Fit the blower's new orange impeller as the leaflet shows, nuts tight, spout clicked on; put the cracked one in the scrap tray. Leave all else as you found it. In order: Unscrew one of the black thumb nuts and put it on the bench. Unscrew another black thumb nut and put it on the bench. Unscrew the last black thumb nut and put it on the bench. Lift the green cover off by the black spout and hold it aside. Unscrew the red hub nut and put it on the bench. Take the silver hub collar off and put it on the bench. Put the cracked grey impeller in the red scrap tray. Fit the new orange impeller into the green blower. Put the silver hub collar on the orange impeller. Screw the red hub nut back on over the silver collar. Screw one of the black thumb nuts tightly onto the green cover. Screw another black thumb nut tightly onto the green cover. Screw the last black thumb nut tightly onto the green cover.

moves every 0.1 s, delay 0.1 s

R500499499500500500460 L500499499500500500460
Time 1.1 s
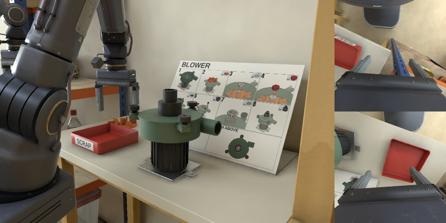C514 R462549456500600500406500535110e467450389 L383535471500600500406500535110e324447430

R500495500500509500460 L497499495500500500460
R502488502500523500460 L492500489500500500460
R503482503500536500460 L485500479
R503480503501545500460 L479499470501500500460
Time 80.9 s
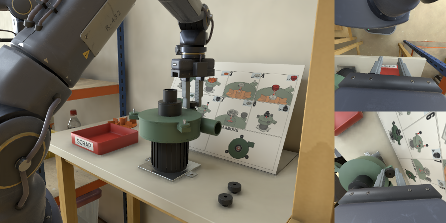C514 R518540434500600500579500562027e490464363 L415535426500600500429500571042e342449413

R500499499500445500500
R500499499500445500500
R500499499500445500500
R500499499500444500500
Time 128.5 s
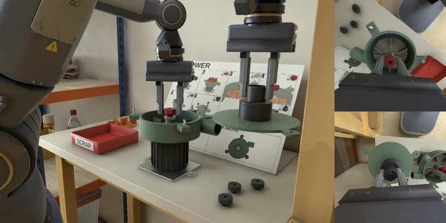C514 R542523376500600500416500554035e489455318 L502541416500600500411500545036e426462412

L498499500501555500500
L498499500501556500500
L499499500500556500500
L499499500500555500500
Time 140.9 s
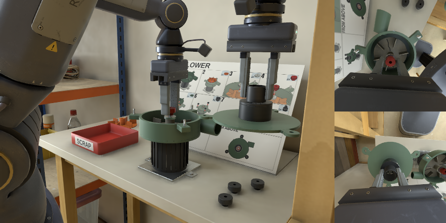C514 R542523376500600500416500554035e489455318 L502541416500600500438500422036e427461401

L499499500500555500500
L498498500500556500500
L498499500500557499500
L498500500500556499500
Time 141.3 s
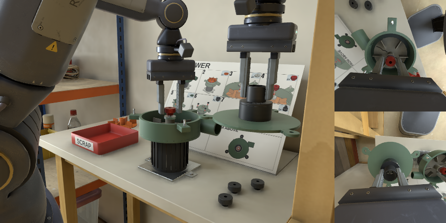C514 R542523376500600500416500554035e489455318 L502541416500600500400500495036e426461408

L499499500500556500500
L499498500500555500500
L499499500500555500500
L498499500500557500500
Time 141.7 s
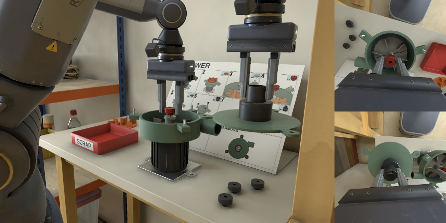C514 R542523376500600500416500554035e489455318 L502541416500600500431500572036e426462415

L498499500500555500500
L498499500500557500500
L499500500500556500500
L499500500500556500500
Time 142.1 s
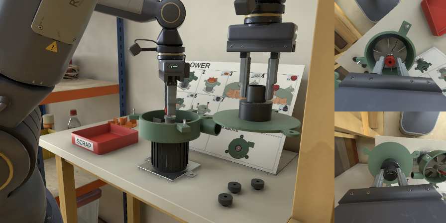C514 R542523376500600500416500554035e489455318 L502541416500600500508500600036e426464421

L498499499500557499500
L498499500500556499500
L498499500501556500500
L499499500501555500500
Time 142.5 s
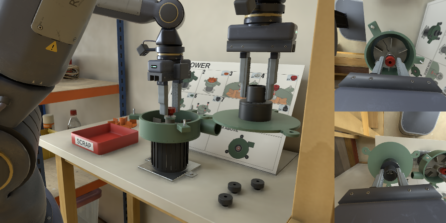C514 R542523376500600500416500554035e489455318 L502541416500600500581500559036e425466427

L499499500500557500500
L499500500500557500500
L499500500500555500500
L498499500500552500464
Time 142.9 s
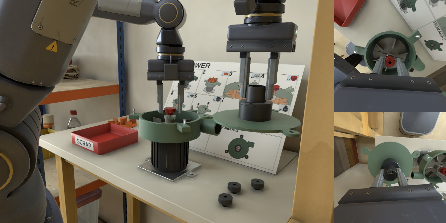C514 R542523376500600500416500554035e489455318 L502541416500600500597500477036e426469432

L498499500500532500500
hold
hold
L499499500500500500500
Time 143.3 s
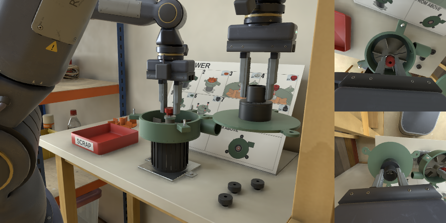C514 R542523376500600500416500554035e489455318 L502541416500600500587500450025e426470433

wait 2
L499499500500476499500
L499499500500452499500
L499499499500445500500
L499499499500445500500
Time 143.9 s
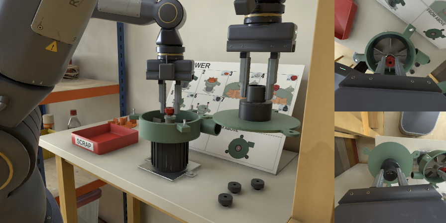C514 R541523376500600500416500554035e489455318 L502541416500600500600500494025e426468430

L499499499500443499500
L499499500500444499500
L499499500500444500500
L499499500500444500500
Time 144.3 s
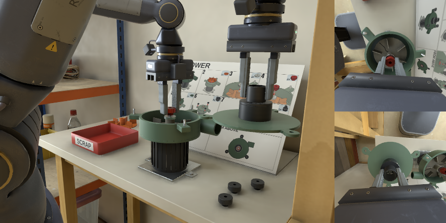C514 R542523376500600500416500554035e489455318 L502540416500600500570500572025e425465424

L500499500500444499500
L500499500500444499500
L500499500500443500500
L500499500500444500500
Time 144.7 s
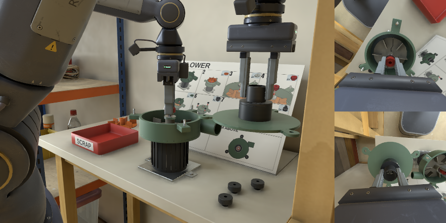C514 R541523376500600500416500554035e489455318 L502540416500600500492500600025e426463418

L500499500500444499500
L500499501500444499500
L500499501500444500500
L499499501501443500500
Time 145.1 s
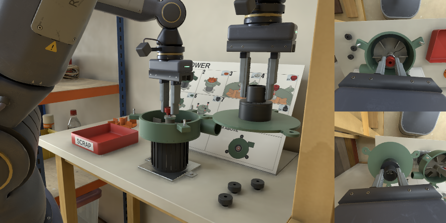C514 R542523376500600500416500554035e490455318 L502540416500600500420500560025e426462412

L499500501501443500500
L499500501500444500500
L499500501501444500500
L499500501501443500500
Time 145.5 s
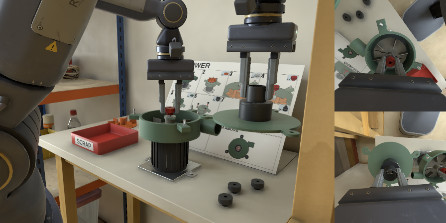C514 R542523376500600500416500554035e490455318 L502540416500600500403500478025e427461405

L499500501500444500500
L498500501500448500511
L498500501501468500500
L498500501501488500500
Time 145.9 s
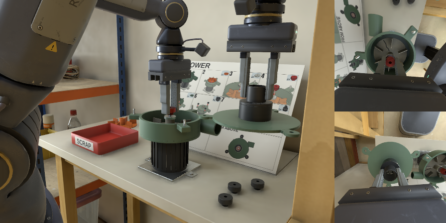C514 R542523376500600500416500554035e490455318 L502540416500600500447500415025e428461400

hold
hold
hold
hold
hold
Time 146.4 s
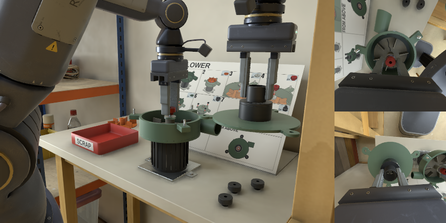C514 R542523376500600500416500554035e489455318 L502540416500600500451500413036e428461399

L499499499500524500500
L499499499500548500500
L499499501500556500500
L498499501500556500500
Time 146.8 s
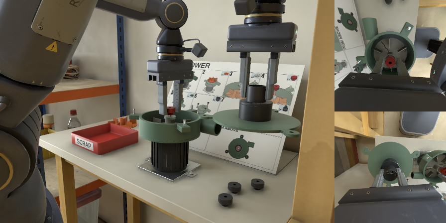C514 R542523376500600500416500554035e489455318 L502541416500600501411500454036e427461404

L498498500500556500500
L499499499500555500500
L499499500500556500500
L498499500500556500500
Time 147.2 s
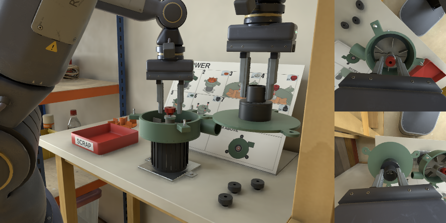C514 R542523376500600500416500554035e489455318 L502540416500600500406500535036e426461411

L498499500500557500500
L499499500500557500500
L499499500500557500500
L498499500500556500500
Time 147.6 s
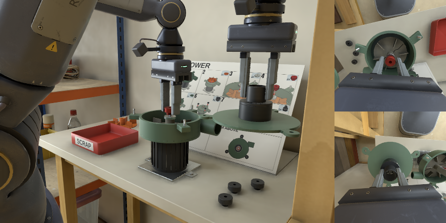C514 R542523376500600500416500554035e489455318 L502540416500600500467500594036e425462417

L498500500500556500500
L499500500500556500500
L499499500500555500500
L498499500500556500500
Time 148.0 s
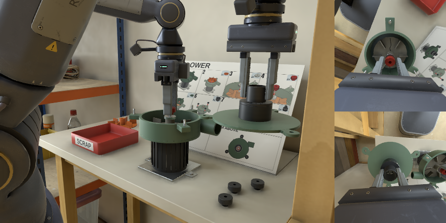C514 R542523376500600500416500554035e489455318 L502540416500600500549500587036e425465424

L498499500501557500500
L499499500501556500500
L499499500500556500500
L498500500500556500500
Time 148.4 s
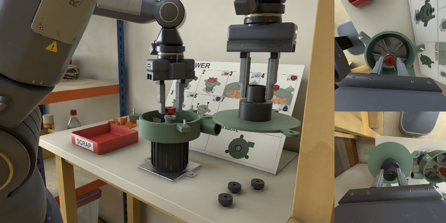C514 R542523376500600500416500554035e489455318 L502540416500600500598500521036e426467429

L498500500500557500500
L498499500500552500464
L499499500500533500500
hold
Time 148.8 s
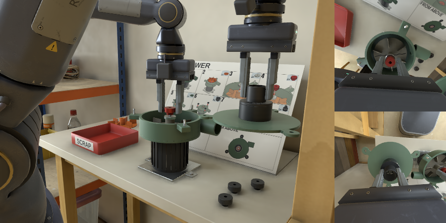C514 R542523376500600500416500554035e489455318 L502540416500600500587501451027e426470433

hold
hold
hold
L499499500500476499500
L499499500500453499500
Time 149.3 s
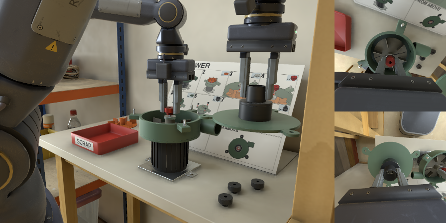C514 R542523376500600500416500554035e489455318 L502540416500600500593500463025e426469432

L499499500500444500500
L499499500500444499500
L499499500500443499500
L499499500500443500500e501496491
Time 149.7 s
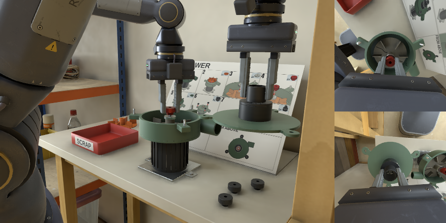C514 R542523376500600500416500554035e489455318 L502540416500600500589500545025e425466427

L499500500500443500500
L500500500500444499500
L500500500500444499500
L500500500500443500500
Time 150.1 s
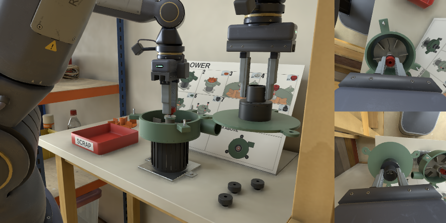C514 R541523376500600500416500554035e490455318 L502540416500600500523500597025e425464422

L500500500500445500500
L500500500500443499500
L500500500500444499500
L500500500500444500500
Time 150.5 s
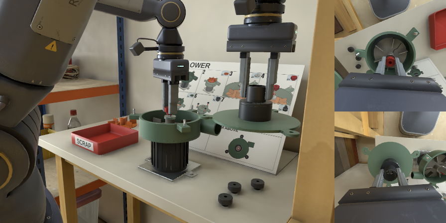C514 R542523376500600500416500554035e490455318 L502540416500600500443500582025e426462416

L500500501500443500500
L499500501500443500500
L499499501501443500500
L499499501501444500500
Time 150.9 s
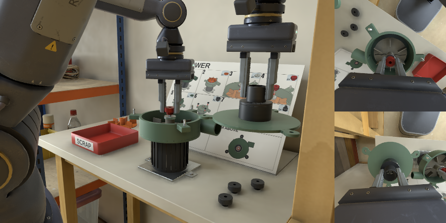C514 R542523376500600500416500554035e490455318 L502540416500600500400500510025e426461409

L499498501500444500500
L499498501500443500500
L499497501500444500500
L498497500500448500500
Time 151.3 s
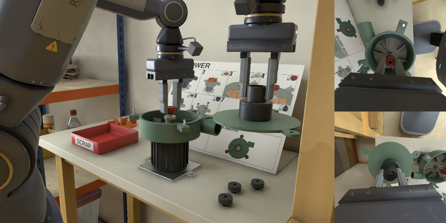C514 R542523376500600500416500554035e490455318 L502540416500600499427499432025e427461403

L498498500501466500500
hold
hold
hold
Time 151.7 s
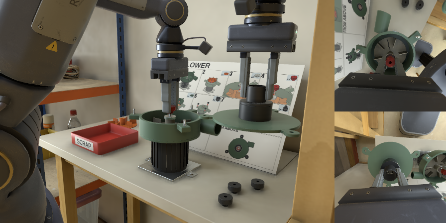C514 R542523376500600500416500554035e489455318 L502539416500600500450500413025e427461400

L498492501
L497486503500504500500
L492487510500522500500
L487492518500541500500
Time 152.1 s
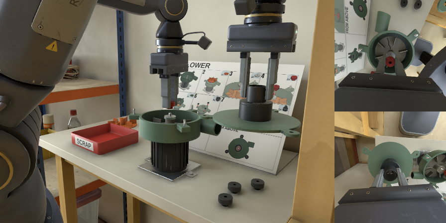C514 R542523376500600500416500554035e489455318 L501535418500600501439500421025e426460402

L485496522499550500500
L485499522499550500500
L484501522500550500500
L484502522501549500500
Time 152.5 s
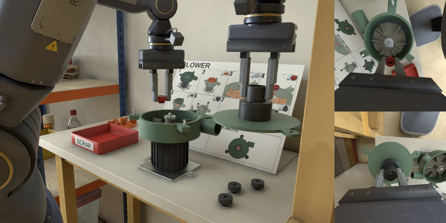C514 R542523376500600500416500554035e489455318 L495535428500600500401500486025e420457413

L485502522500550500500
L484502522500551500500
L484504522500550500500
L485506522500551500500
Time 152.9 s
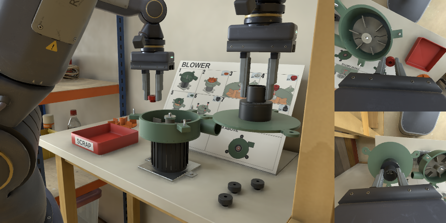C514 R542523376500600500416500554035e489455318 L489536438500600500419500558025e414457423

L486509520500551500500
L486511519500550500500
L487514518500550500500
L488517516500551500500
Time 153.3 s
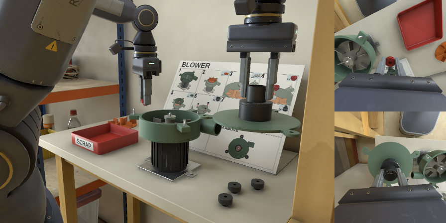C514 R542523376500600500416500554035e489455318 L483542447500600500483500599025e410458432

L490520513500550500500
L492524511500548499500
L494529508500529499500
L494536506501511500500
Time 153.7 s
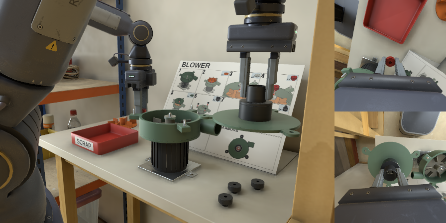C514 R541523376500600500416500554035e489455318 L480553452500600500545500589025e409462440

L496542503
L498545501
L499537500
L499526500
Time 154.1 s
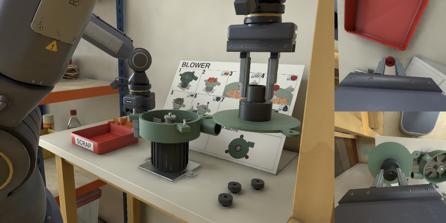C514 R542523376500600500416500554035e489455318 L480571453500600500546500589025e415468443

L498516500
L499509500500500499517
L499503500
L499500500
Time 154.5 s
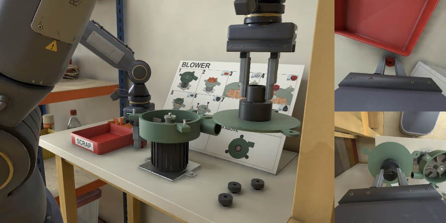C514 R541523376500600500416500554035e489455318 L480576453500600500546500589025e417470444

hold
hold
hold
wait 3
L499489500500500500503
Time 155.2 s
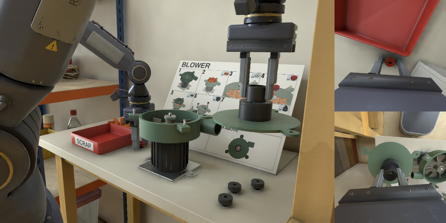C514 R542523376500600500416500554035e489455318 L480576453500600500546500589042e417470444

L499477500500499500500
L499464499500493500500
L499454499500487500500
L501447497499483500500
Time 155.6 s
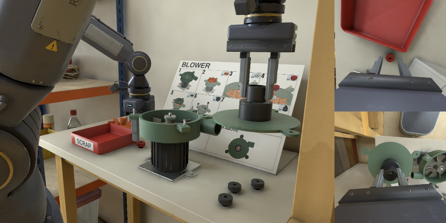C514 R542523376500600500416500554035e489455318 L480565453500600500540500592045e412464441

L503447493499482500500
L508450484500482500500
L514458475500483501500
L520467467500483501500
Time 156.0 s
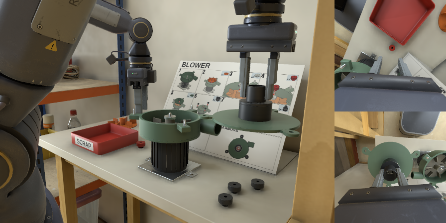C514 R541523376500600500416500554035e489455318 L483543448501600500514500599045e409458434

L524476461500483500500
L526484457500483500500
L527491456500483500500
L527496456500484500500
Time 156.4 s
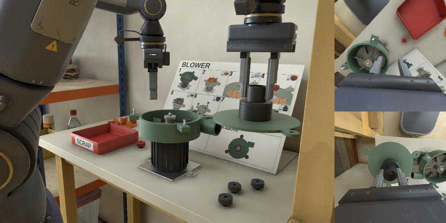C514 R542523376500600500416500554035e489455318 L494533430500600500488500599045e418459423

L523501461500486499500
L514508475499491499500
L504513491499496500500
L500510499
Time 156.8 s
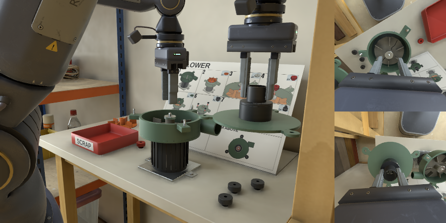C514 R542523376500600500416500554035e489455318 L502535416500600500471500596045e425462417

hold
hold
hold
L498507500
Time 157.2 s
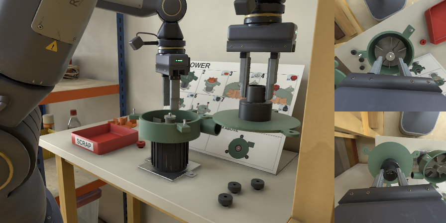C514 R542523376500600500416500554035e489455318 L502537416499600500470500595045e425462418

L497515499
L498515500
L498511500500500499497
L498505500
